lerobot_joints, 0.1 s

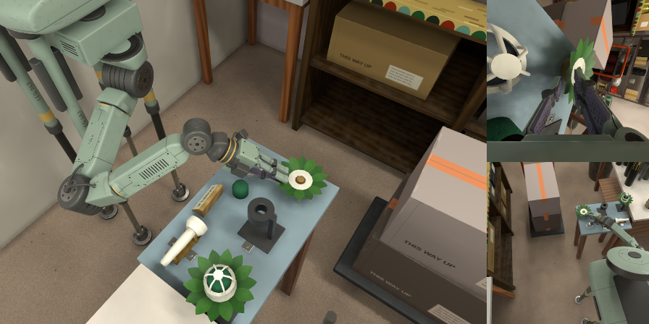R joints 78 68 -72 133 -115 67 -68, 738 -11 882, 73 37 -57, 51 26 82, 21. Torso joints 563. Base. Camera 955 -501 1669, -33 49 -81, 84 54 -1
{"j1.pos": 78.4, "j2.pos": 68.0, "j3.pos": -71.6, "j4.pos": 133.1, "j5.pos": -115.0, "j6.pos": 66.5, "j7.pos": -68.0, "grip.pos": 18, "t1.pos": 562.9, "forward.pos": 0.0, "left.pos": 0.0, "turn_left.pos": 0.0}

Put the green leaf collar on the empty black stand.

{"j1.pos": 77.5, "j2.pos": 69.0, "j3.pos": -70.4, "j4.pos": 132.7, "j5.pos": -114.1, "j6.pos": 67.0, "j7.pos": -67.4, "grip.pos": 0, "t1.pos": 562.9, "forward.pos": 0.0, "left.pos": 0.0, "turn_left.pos": 0.0}
